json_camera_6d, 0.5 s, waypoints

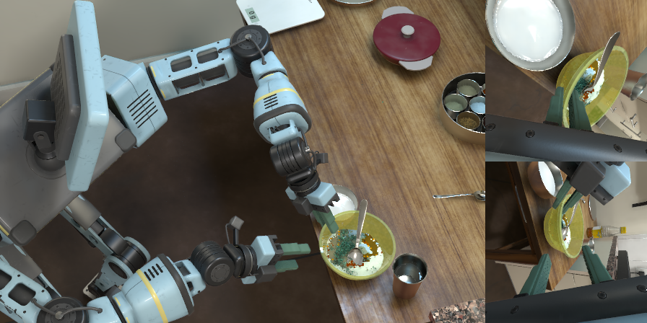R 118 204 1728, 86 0 52, 39 -65 -65, 50. L 197 146 1824, 45 76 47, 62 11 -78, 10. Camera 1651, -4 -58 -81
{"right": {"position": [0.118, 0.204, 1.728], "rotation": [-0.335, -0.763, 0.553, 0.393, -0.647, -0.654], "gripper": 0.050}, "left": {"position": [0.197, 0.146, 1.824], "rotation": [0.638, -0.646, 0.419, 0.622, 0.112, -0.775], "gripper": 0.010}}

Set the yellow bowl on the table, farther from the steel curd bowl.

{"right": {"position": [0.117, 0.204, 1.727], "rotation": [-0.335, -0.762, 0.554, 0.393, -0.647, -0.654], "gripper": 0.050}, "left": {"position": [0.188, 0.091, 1.792], "rotation": [0.639, -0.642, 0.423, 0.619, 0.104, -0.778], "gripper": 0.006}}
